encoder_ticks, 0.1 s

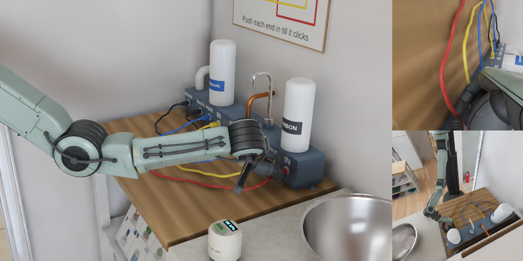R joints 7 44 58 49 -81 -141, 840 76 892, 75 21 -62, -39 90 -17, 0, tips 23 41 129, 26 61 130, 8 53 81, -14 49 72. Torso joints 594. Base. Camera 568 -889 1465, 6 91 -41, 100 -7 0
2124,2546,2704,2608,1125,444,0,23,41,129,26,61,130,8,53,81,-14,49,72,594,0,0,2048

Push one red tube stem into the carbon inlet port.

2119,2558,2680,2609,1134,435,0,25,61,118,28,45,119,8,53,77,-14,50,69,594,0,0,2048
